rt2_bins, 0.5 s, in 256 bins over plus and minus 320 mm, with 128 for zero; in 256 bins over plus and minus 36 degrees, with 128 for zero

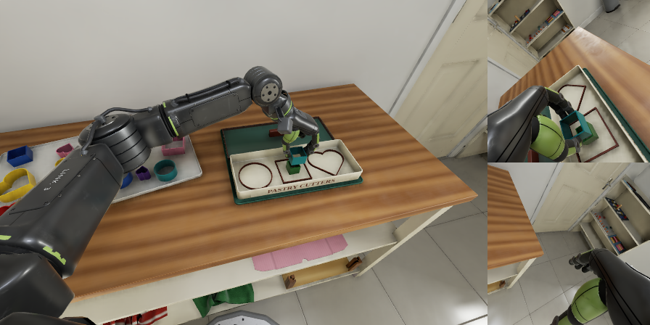R 329 -483 270, 1 0 -100, 87 -49 1, 96, tips 15 -12 123, 21 106 124, 4 106 125, -13 107 122, -28 104 102. L 540 -57 83, -1 -1 -100, -36 93 0, 34, tips 15 -23 124, 23 -72 126, 6 -72 125, -10 -42 56, -22 -42 51. Base. Head 10 48. Camera 99 11 516, 65 12 -75, 17 -98 0

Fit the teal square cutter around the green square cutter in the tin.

0 128 128 128 128 128 128 0 128 128 128 128 128 128 128 128 128 128 128 128 128 128 128 128 128 125 128 128 128 202 128 128 128 128 128 128 128 128 128 128 128 128 128 128 128 128 128 128 128 128
